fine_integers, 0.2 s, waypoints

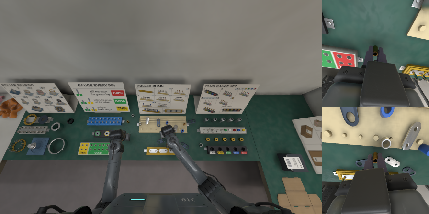R 323 -41 44, 0 0 -100, 26 -96 0, 16. L 295 276 46, 0 0 -100, 0 -100 0, 16. Base. Head 0 69. Camera 216 0 950, 36 0 -93, 0 -100 0
32301,-4097,4390,-31103,-4163,40,1571,29504,27633,4617,31406,44,35,1585,0,0,0,3,11984

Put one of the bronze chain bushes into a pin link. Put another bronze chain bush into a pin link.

29835,-4079,6901,-31115,-4162,47,979,28909,23885,6979,31395,23,12,900,-6,22,-2,6,11984
